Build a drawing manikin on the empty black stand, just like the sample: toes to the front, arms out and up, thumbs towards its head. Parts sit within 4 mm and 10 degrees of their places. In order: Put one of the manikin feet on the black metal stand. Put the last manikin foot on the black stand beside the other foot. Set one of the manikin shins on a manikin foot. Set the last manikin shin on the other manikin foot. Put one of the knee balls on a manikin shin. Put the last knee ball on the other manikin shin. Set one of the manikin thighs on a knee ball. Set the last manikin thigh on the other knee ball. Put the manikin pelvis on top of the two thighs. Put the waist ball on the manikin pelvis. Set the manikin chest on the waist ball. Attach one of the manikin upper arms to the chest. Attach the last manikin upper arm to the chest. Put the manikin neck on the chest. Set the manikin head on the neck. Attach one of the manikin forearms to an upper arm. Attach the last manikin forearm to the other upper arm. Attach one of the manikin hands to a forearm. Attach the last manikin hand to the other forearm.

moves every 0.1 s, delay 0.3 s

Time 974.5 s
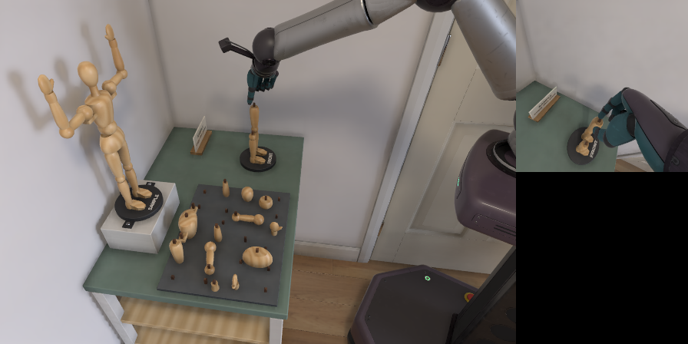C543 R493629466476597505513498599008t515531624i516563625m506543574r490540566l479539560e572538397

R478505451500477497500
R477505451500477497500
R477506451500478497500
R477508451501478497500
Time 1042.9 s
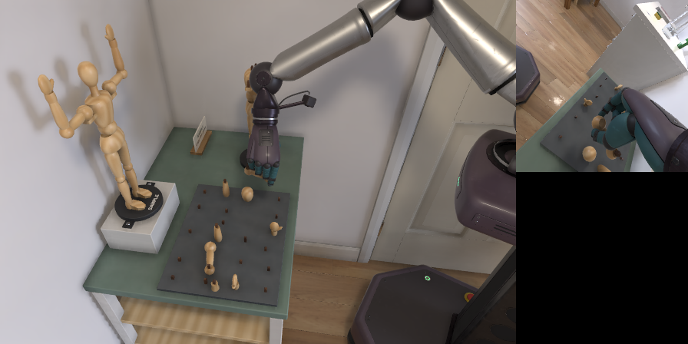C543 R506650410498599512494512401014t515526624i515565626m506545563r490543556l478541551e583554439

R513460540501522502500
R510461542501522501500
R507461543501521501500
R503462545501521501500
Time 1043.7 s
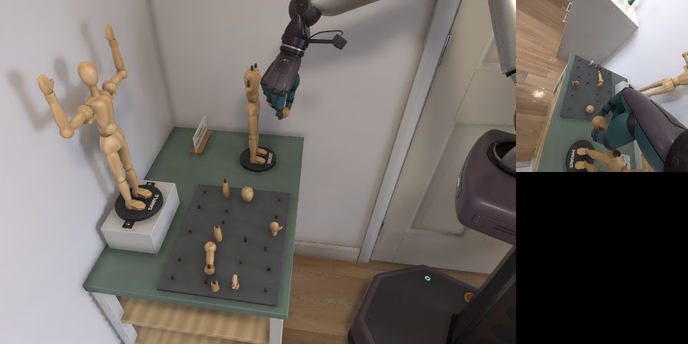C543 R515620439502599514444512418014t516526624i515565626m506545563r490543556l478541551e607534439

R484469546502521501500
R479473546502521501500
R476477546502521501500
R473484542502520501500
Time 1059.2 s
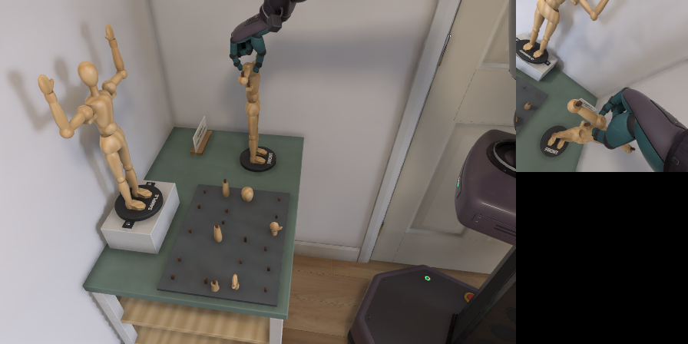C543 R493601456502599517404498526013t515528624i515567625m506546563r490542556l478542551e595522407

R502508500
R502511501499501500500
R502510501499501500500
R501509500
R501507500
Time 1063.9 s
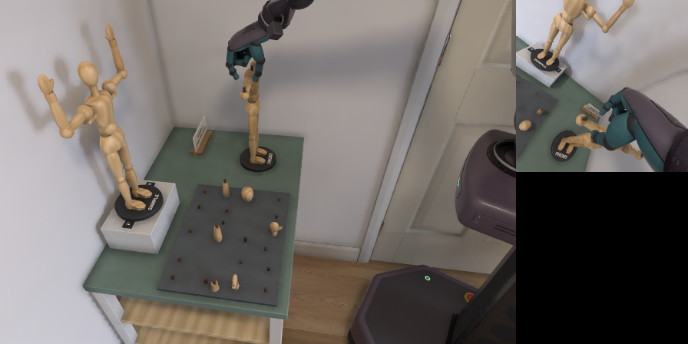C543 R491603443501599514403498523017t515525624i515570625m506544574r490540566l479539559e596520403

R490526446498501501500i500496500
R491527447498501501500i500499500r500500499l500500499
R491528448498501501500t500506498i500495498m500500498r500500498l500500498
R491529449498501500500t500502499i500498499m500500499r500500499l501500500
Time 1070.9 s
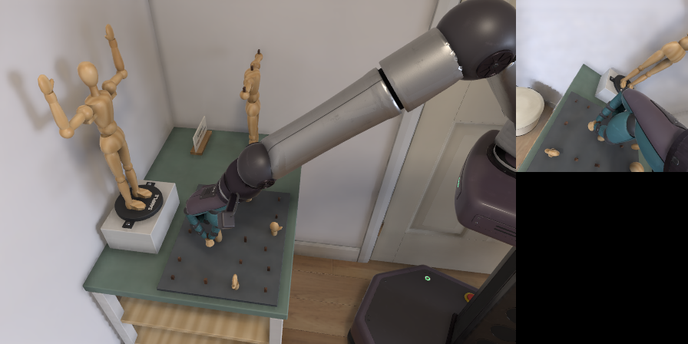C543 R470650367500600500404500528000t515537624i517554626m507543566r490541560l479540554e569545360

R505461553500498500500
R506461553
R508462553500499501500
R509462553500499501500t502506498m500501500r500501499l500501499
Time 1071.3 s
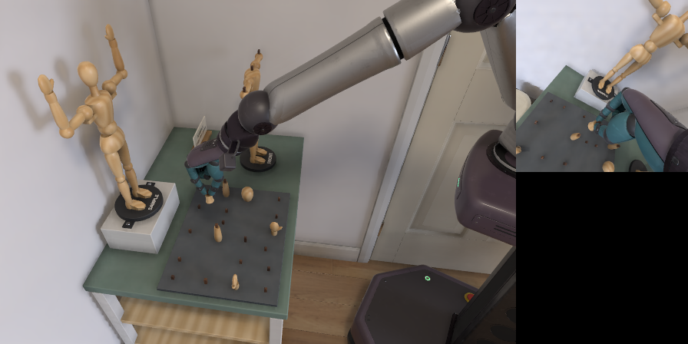C543 R470636385499600500404499527000t515537624i517554626m507543566r490541560l479540554e573536375

R511464553500499501500
R512464554
R513465554500499501500
R515465554
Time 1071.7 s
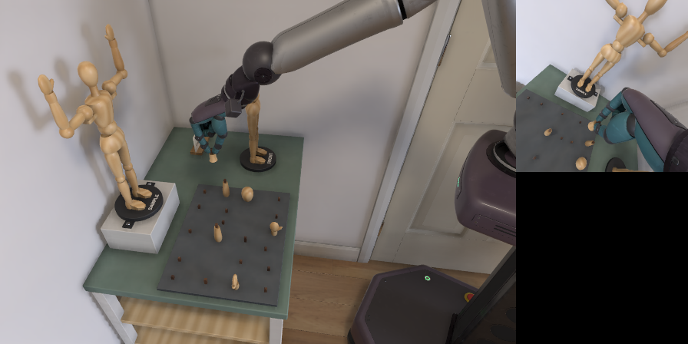C543 R472622404498600501403498526000t515537624i517554626m507544566r490541559l479540554e579530389

R517467554500499501500
R518467554
R520469554500499500500
R521470555500498500500e519499530
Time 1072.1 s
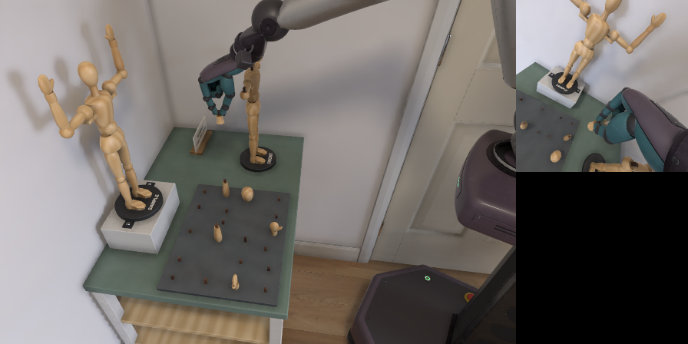C543 R476610424497600501403497524000t516537624i517554626m507544566r490542559l478541553e586526401

R524472555
R526474555500499501500
R527480551500499501500
R526487545
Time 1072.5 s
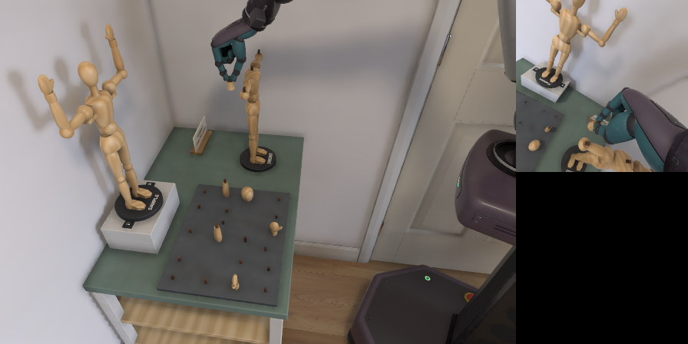C543 R483598444497600501403497523000t516537624i517554626m507544566r490542559l478541553e593524411

R520498533
R514505522
R507507510
hold
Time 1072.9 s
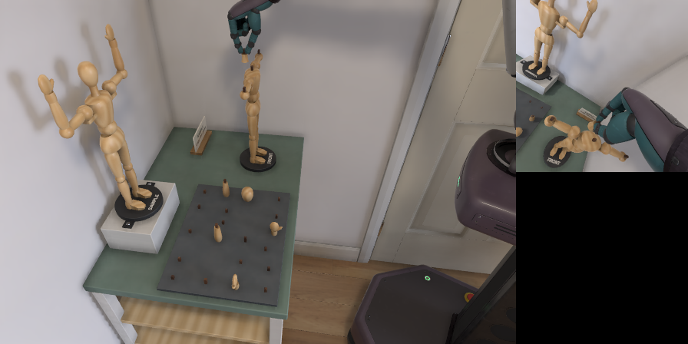C543 R492591463496600501402496522000t516537624i517554626m507544566r490542559l478541553e599524420

hold
hold
R502503500501500501500
R502508500
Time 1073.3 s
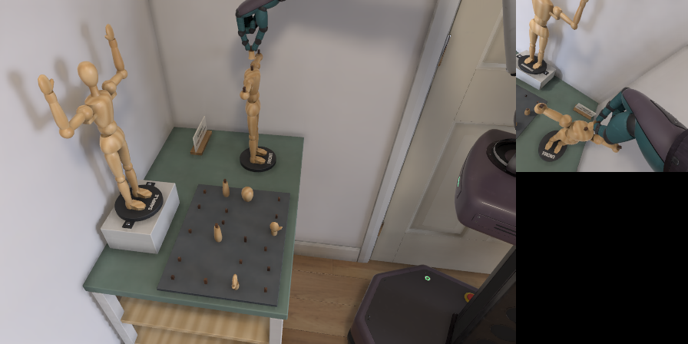C543 R495593468496600501402496521000t516537624i517554626m507544566r490542559l478541553e601525423

R502511500501500501500
R502511500
R501509500
R501507499
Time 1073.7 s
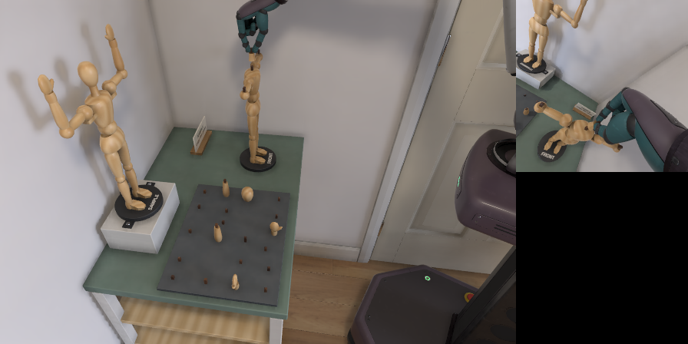C543 R495594468495600502402495521000t516537624i517554626m507544566r490542559l478541553e601525423

R501506499
R501505499
hold
hold
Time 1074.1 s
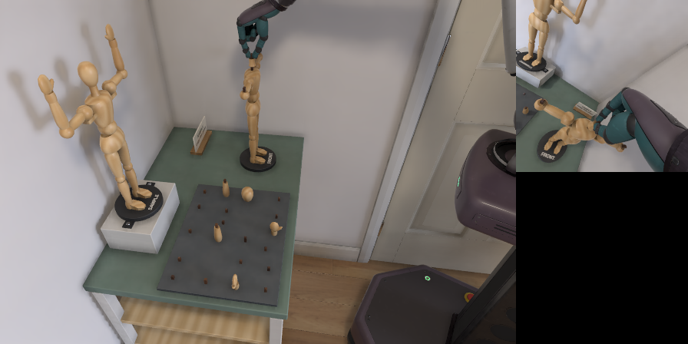C543 R495598468495600502402494521000t516537624i517554626m507544566r490542559l478541553e601526423

hold
R502502500
R502504500
R501505500500499500500
R501503500500498501500t500504499i500495498
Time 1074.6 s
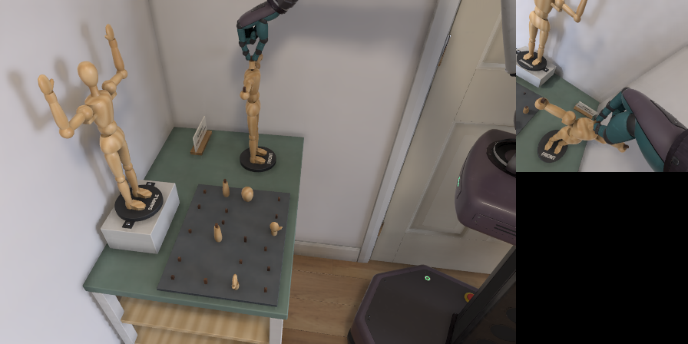C543 R495599468495600502402494521000t516537624i517554626m507544566r490542559l478541553e601526424

R501502500t500501500i500498500
Rt500499500i500501500
Rt500497500i500503500
Rt500495500i500505500
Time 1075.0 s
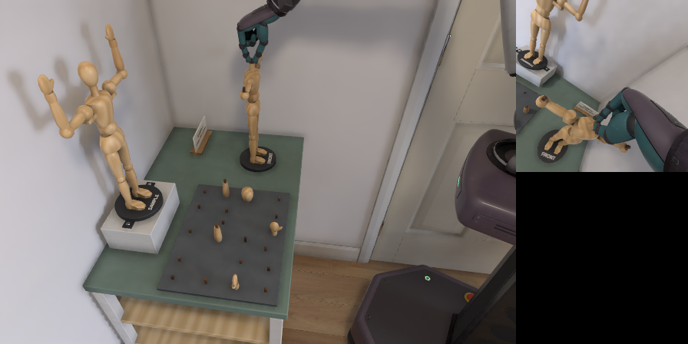C543 R495601468494600502402494520000t516537624i516554626m507544566r490542559l478541553e601526425

Rt500494500i499508499m500499503r500499503l500500502
Rt500497500m500498504r500499505l500500503
Ri499503500m500499504l501498505
Rt499500500m500499503r500499503l501498503
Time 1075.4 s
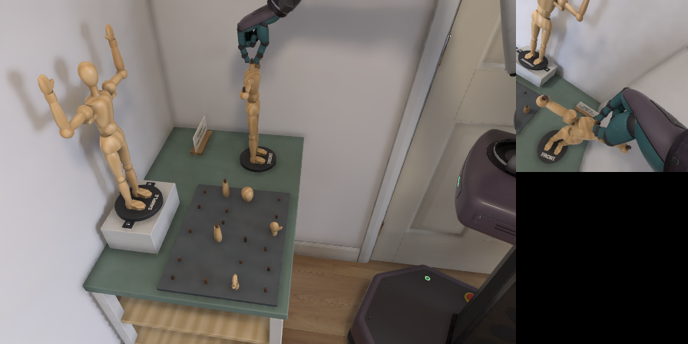C543 R495601468494600502402494520004t516533624i516558626m507544567r490542559l478541553e601526425

Rm500500502r500500502l501499503
Rm500500502r500500502
Rl500500501
Rm500501502
hold
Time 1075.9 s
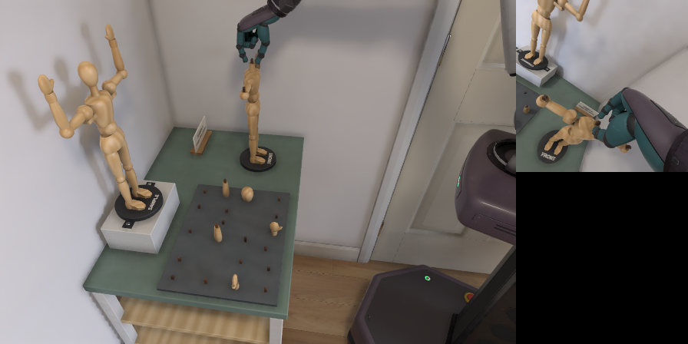C543 R495601468494600502402494520007t515530624i515563626m507542572r490540565l479539559e601526425

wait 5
R502496499
R502491499
R501486499
R503482499
R512482494500499500500
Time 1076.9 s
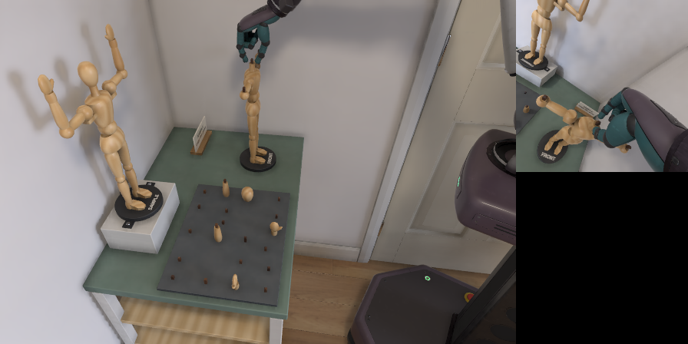C543 R495601468494600502402494520008t515530624i515563626m507543574r490540566l479539559e601526425

R524485487500498499500t500495500i500506500
R536497479500497499500t500486500i500515500
R543510472500496499500
R543523467499495499500
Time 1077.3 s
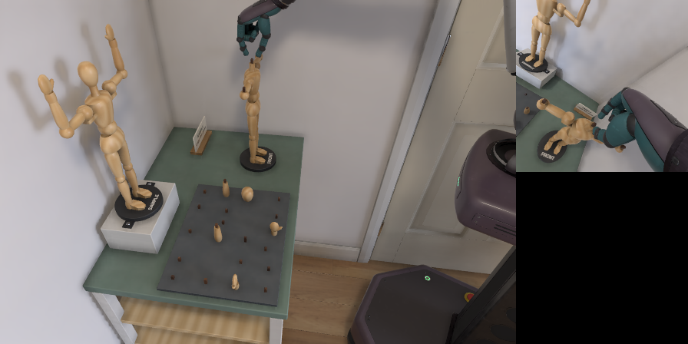C543 R496596468494600502402494519008t515530624i515563626m507543574r490540566l479539559e603524423

R539531465499495499500
R531538464499495499500
R524543463500495499500
R514547464500494499500
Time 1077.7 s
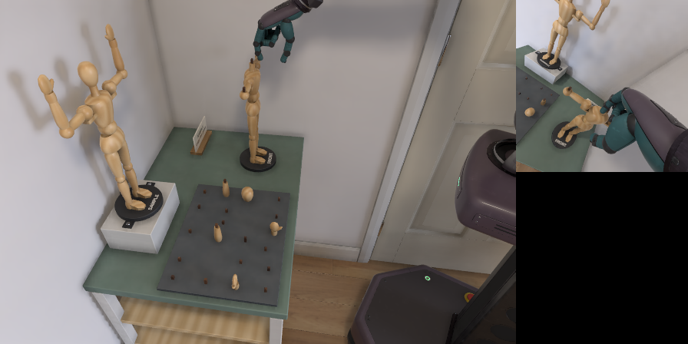C543 R510598458495600502401495515028t515517624i515577626m507544574r490540566l479539559e614518418

R506549465500495498500
R496550467499495498500
R488550468499495499500
R481550471500495499500
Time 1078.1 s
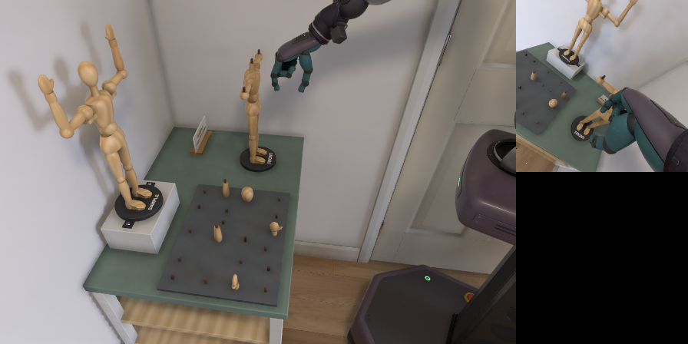C543 R519613445496600501400496508029t515516624i515578626m507544574r490540566l479539559e618516417

R476549473500495499500
R470547476500495500500
R467546478500495500500
R464545481500495500500
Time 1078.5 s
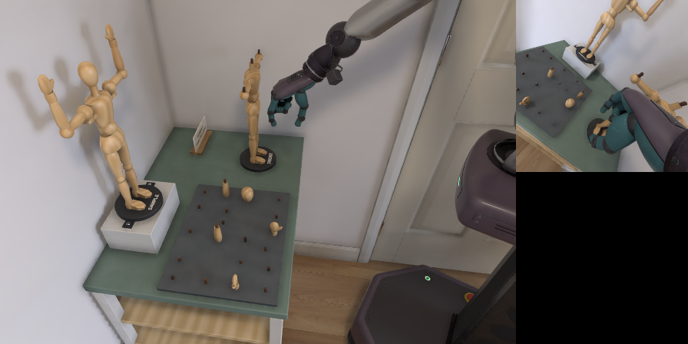C543 R515632434498600500400498502029t515516624i515578626m507544574r490540566l479539559e609522423

R462543483500495499500
R464541487500495499500
R469538489500496500500
R478531493
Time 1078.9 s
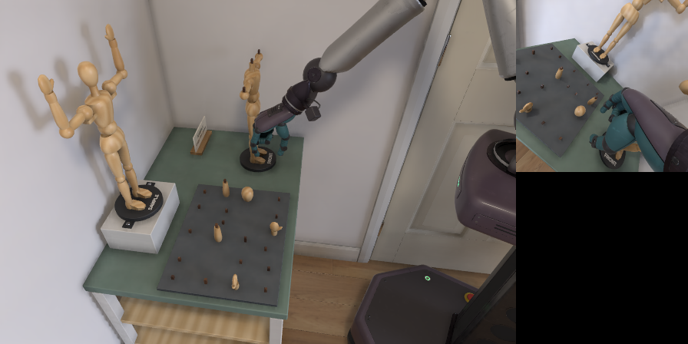C543 R503649426499600500400499496029t515516624i515578626m507544574r490540566l479539559e592533426

R487523496
R495513499
R499505500
hold
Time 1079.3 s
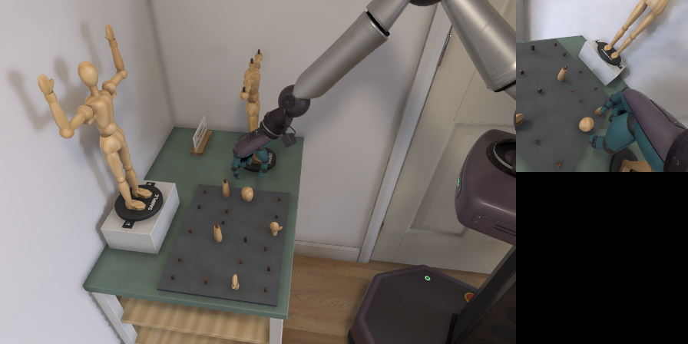C543 R491663421500600499400500490029t515516624i515578626m507544574r490540566l479539559e578546427

hold
R501505500500499500500
R501512500
R501518501
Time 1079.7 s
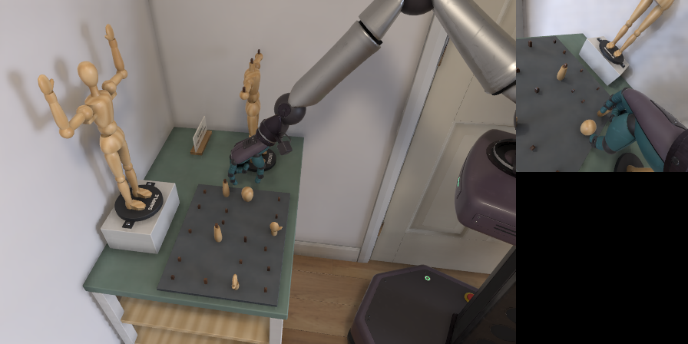C543 R490667421500600500400500490029t515516624i515578626m507544574r490540566l479539559e576549428

R501520501
R501519500
R501516500
R501512500
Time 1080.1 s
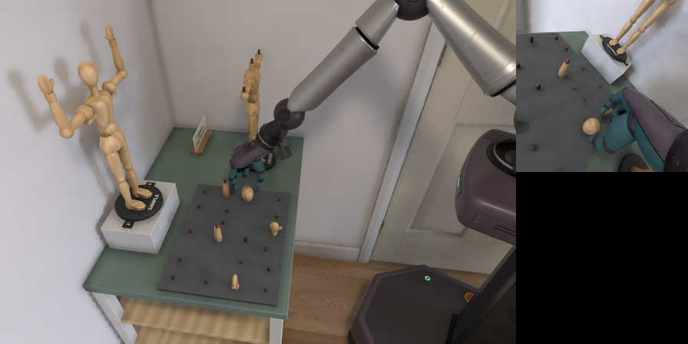C543 R490672421500600500401500489029t515516624i515578626m507544574r490540566l479539559e575552429

R501508500
R501504500
hold
hold
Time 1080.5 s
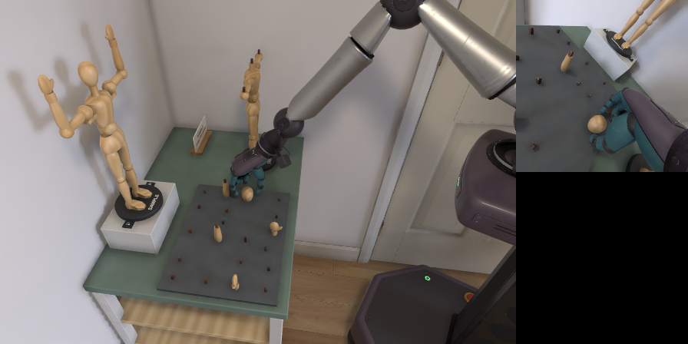C543 R490678421500600500401500489029t515516624i515578626m507544574r490540566l479539559e573557431

Rt500506500i500494500
hold
Rt500505500i500494500
Rt500504500i500494500
Rt500504500i500494500
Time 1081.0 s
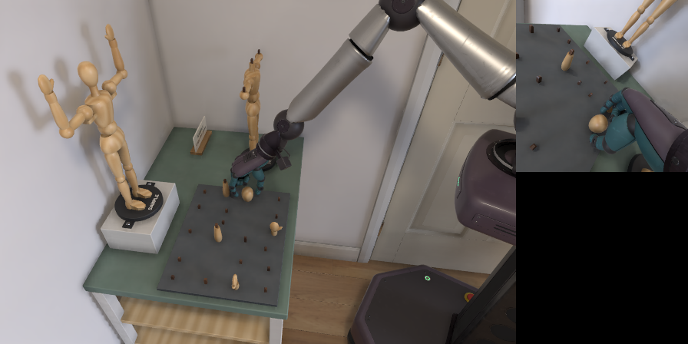C543 R490678421500600500401500490027t515518624i515576626m507544574r490540566l479539559e573558431

Rt500499500i500494500
Rt500501500i500497499
Rt501507499i501493498m500500498r500500498l500500499
Ri501495498m500500497r500500497l501500497
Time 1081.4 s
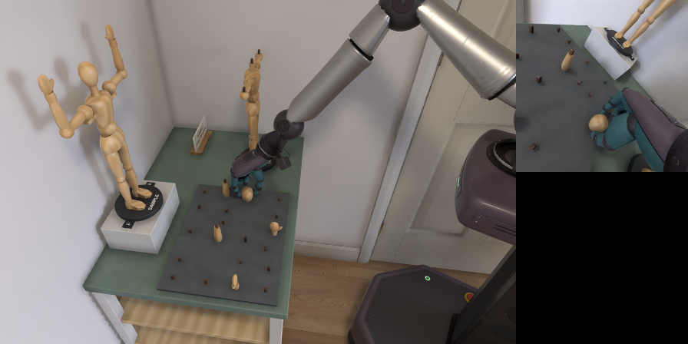C543 R490678421500600500401500490018t515523625i515568626m507544574r490540566l479539559e573558431

Rt501508499i501495499m500500497r500500497
R501497500i500494499m500500497r500500497l501501497
R501494500m500500497r500500497
R501491500m500500497l500501498
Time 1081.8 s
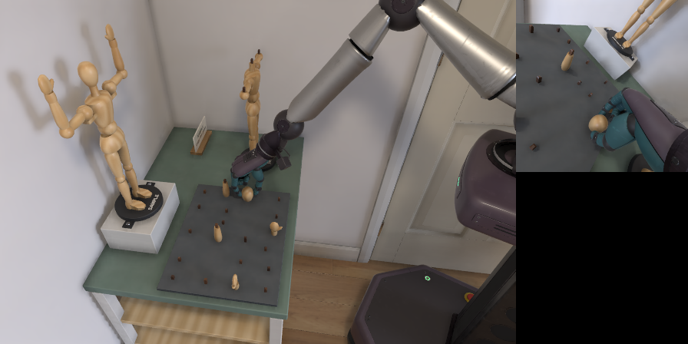C543 R490678421500600500401500490017t515523625i515567625m507544572r490540564l479539558e573558431

R501486500
R501481500t500506499m500500498r500501499
R501477500
R502477500
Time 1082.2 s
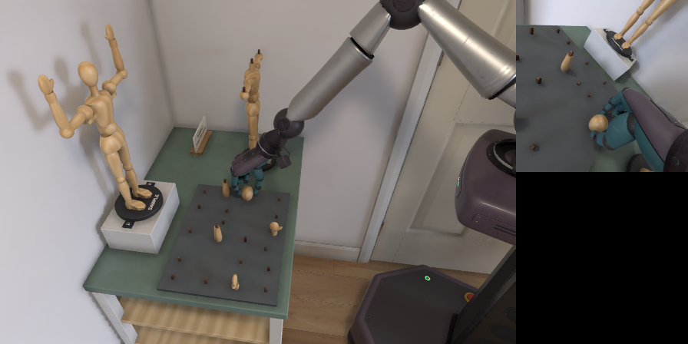C543 R490677421500600500401500490017t515523625i515567626m507544569r490540561l479540555e573557431

R502484500
hold
R501497500
hold
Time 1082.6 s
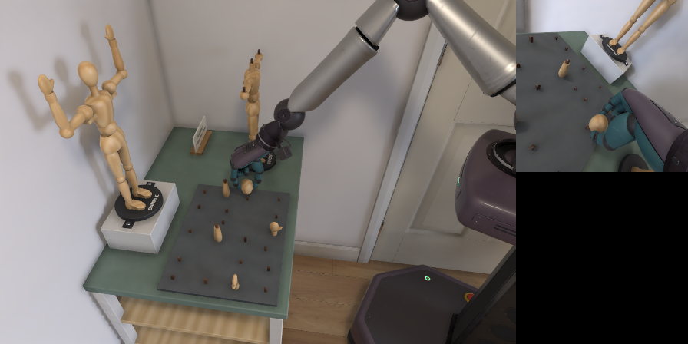C543 R490670421500600500401500490017t515523625i515567626m507544567r490541560l479540554e575551429

hold
hold
R503490501
R507480502
R515467504
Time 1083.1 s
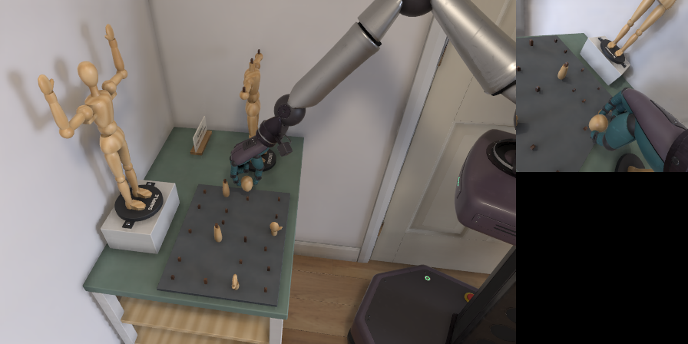C543 R490668421500600500401500490017t515523625i515567626m507544567r490541560l479540554e576550428

R524459507
R531454510
R535454512
R537454514
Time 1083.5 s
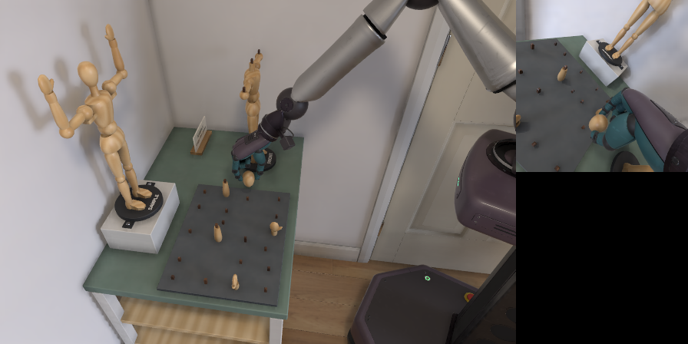C543 R492662421500600500401500490017t515523625i515567626m507544567r490541560l479540554e579545428

R537454517
R535453519t499507498r500501499l500500499e545471493
R532452521
R528451524
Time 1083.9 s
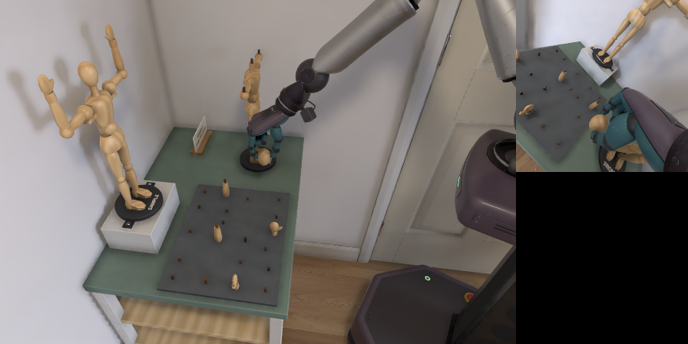C543 R503645425499600500401499490017t515523625i515567626m507544567r490541560l479540554e594532428

R524450526499501500500
R517450529
R511450531
R502450533
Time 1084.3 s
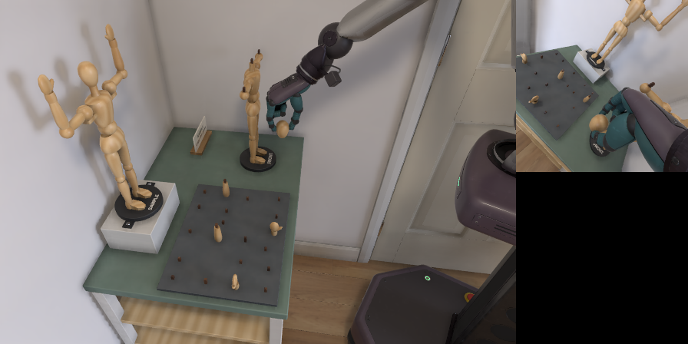C543 R515628433500600500401500490017t514524624i515567626m507544567r490542559l478540553e611522425

R495451535
R485454535
R478458535
R470463534
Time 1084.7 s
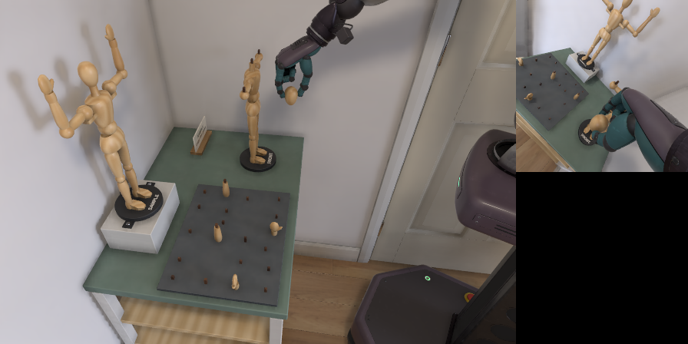C543 R519610444499600499400499491017t514524624i515567626m507544567r490542559l478540553e620518421

R465467533
R462474529
R462482525t501506499
R469491518500500501500
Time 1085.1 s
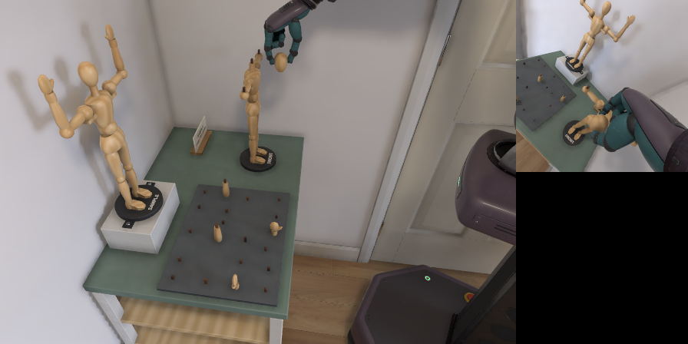C543 R512595457500600499400500491017t514524624i515567626m507544567r490542559l478540553e615521424

R478498512
R489501506
hold
hold
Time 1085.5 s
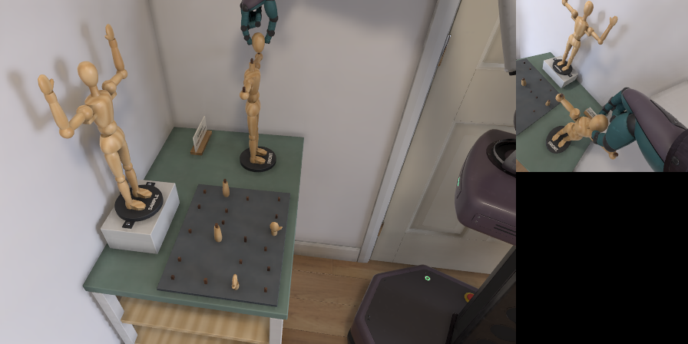C543 R498588466500600499400500491017t514524624i515567626m507544567r490542559l478540553e603529431

hold
R502504500499500502500
R502508500499500504500
R503511500499499503500
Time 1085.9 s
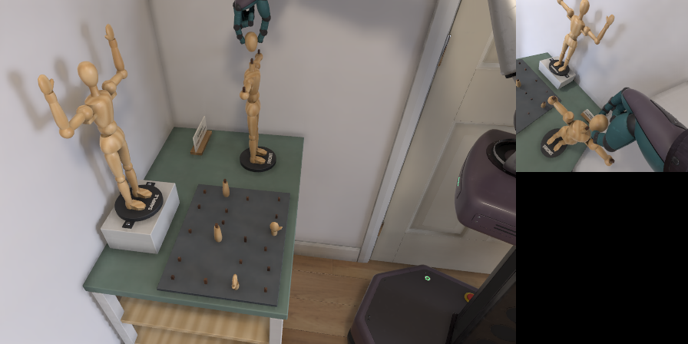C543 R495588468499600499400499491017t514524624i515567626m507544567r490542559l478540553e600532432

R502510499
R501509500
R501507500
R501506500
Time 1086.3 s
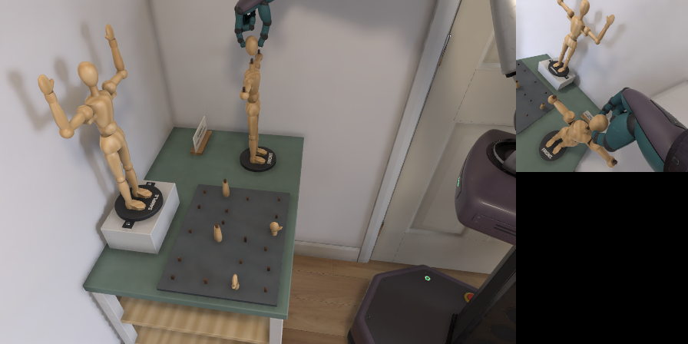C543 R495591468496600498401496490017t514524624i515567626m507544567r490542559l478540553e602532433

R501505499
hold
hold
hold
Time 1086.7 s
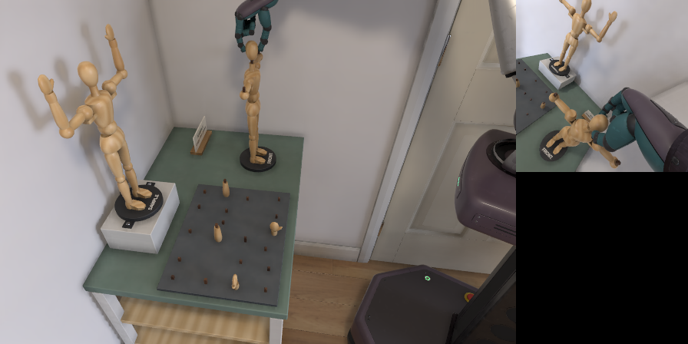C543 R495594468496600498401496490017t514524624i515567626m507544567r490542559l478540553e602532434

R502502500
R502504500
R501505500
R501504500t501504500i501495499
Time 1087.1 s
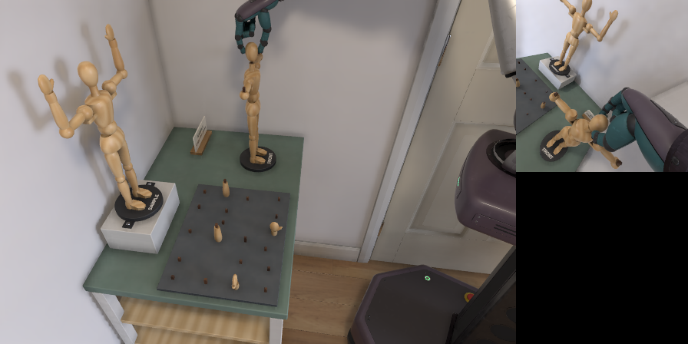C543 R495595468496600498401496490017t514524624i515567626m507544567r490542559l478540553e602533434

Rt500501500i500498500
Rt500499500i500501500
Rt500497500i500503500
Rt500495500i500505500
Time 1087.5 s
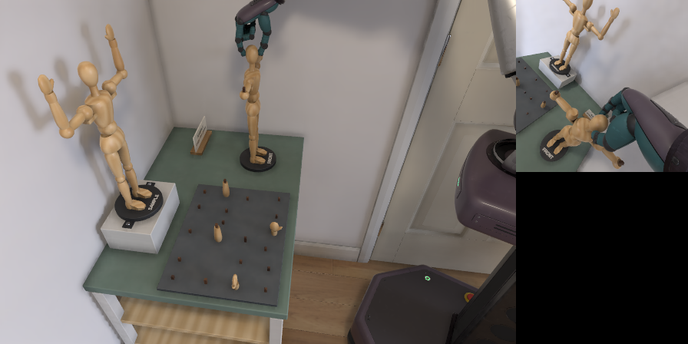C543 R495596468496600498401496490017t514523624i515567626m507544567r490542559l478540553e602533435

Rt500492500i500510500m500500502r500499503l500499502
Rt500496500i500508500m499500505r500498503l501498503
R501499499i500504500m499500506r500498503l501498503
Rt501501500r500499503l501499502
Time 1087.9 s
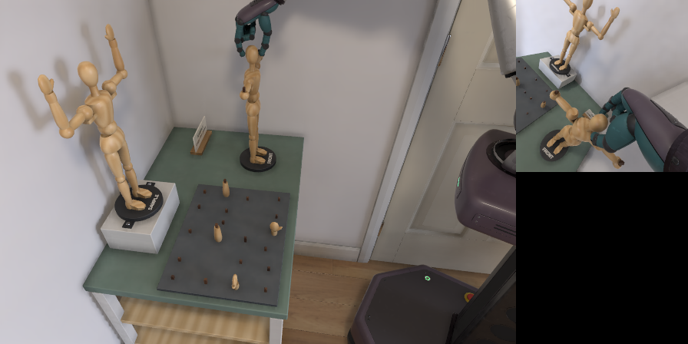C543 R495597468496600498401496490024t514519624i515572626m507544567r490542559l478540553e602533435

Rm500500503l500500502
Rr500500502
hold
Rr500501501l500500501
Rr500501501
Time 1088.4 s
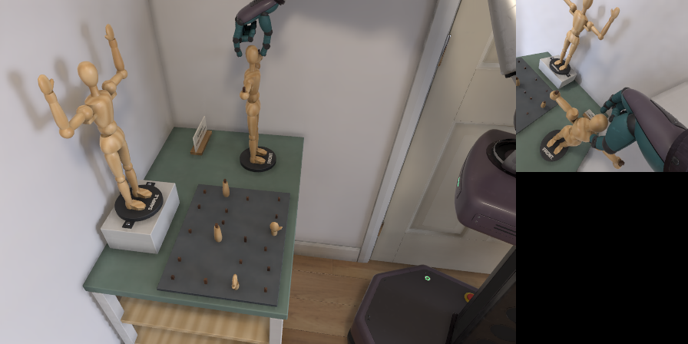C543 R495597468496600498401496490029t515516624i515578626m506543574r491540564l479538558e602533435

Rl500501501
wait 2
R501495500
R501489500
R501482500
R500477499
R494473496
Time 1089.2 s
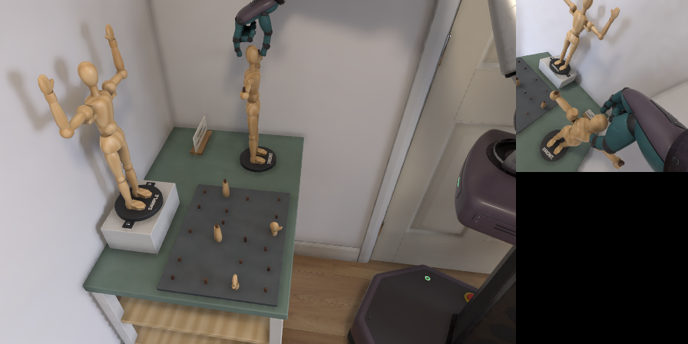C543 R495596468496600498401496490029t515517624i515578626m506543574r491540566l479539559e602533435

R484472492501501500500t500506500i500492499
R471481482503503500500t500512500i500486499
R461493472504504500500t500512500i500487500
R460509464505504500500t500501500i500499500
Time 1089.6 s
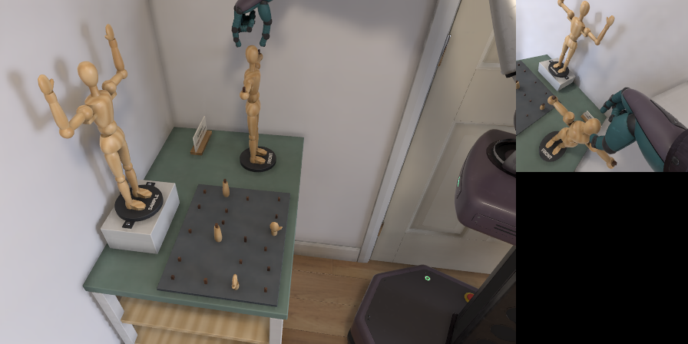C543 R494589468496600498401496490029t515517624i515578626m506543574r491540566l479539559e601532433

R465521460505504500500t500505499i501494499m500500498r499500498l500500499
R474533459505505500500t500500499i500497500m500501500r499500500l500500501
R482540460505505500500t501505499i501493499m500500499r500500499l500500499
R489545462506505500500m500500497r500500497l501500497
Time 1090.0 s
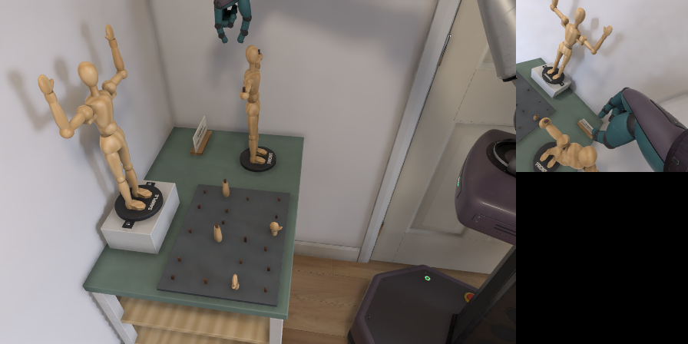C543 R482585459496600502400497494012t515527624i515565626m506543574r491540566l479539559e592534428

R493548465506505500500t500499501i500499500m500500501r500500501l501500500
R497550468505504499500t500502500i500498500m500499500r500500501l501500500
R499553471505504499500t499500500i500502500m500500502r500500502l500500502
R502555475505505499500t499501500i499503500r500500501
